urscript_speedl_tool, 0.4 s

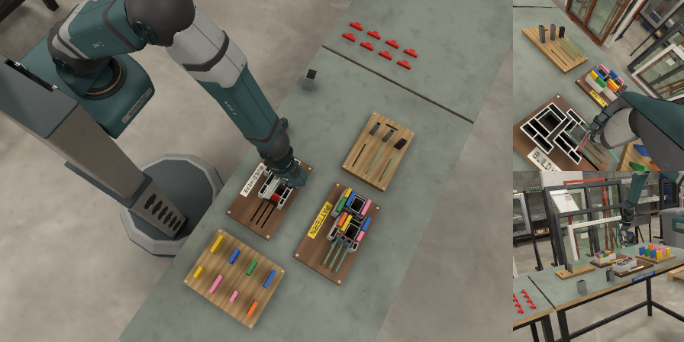R 95 928 312, -27 95 19, 83 32 -46, 0, tips 15 40 125, 21 54 125, 4 54 126. Base. Camera 1960, 2 94 33, 100 -2 0

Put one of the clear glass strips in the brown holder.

speedl(in_tool([0.000, 0.000, 0.000, 0.00, 0.00, 0.00]), a=5)
rq_move(255)
set_thumb([0.000, 0.000, 0.000])
set_index([0.000, 0.000, 0.000])
set_middle([0.000, 0.000, 0.000])
set_base([-0.147, 0.000, 0.004])
